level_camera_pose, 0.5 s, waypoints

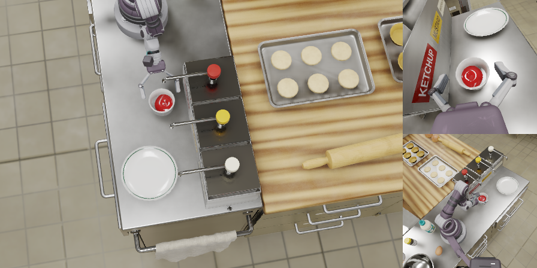R -63 1654 636, 18 53 -83, -98 0 -21, 92. Camera 1717, 3 95 30, 100 -3 0
R484913409518553417402500479092

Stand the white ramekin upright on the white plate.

R485922406522548415403500475092
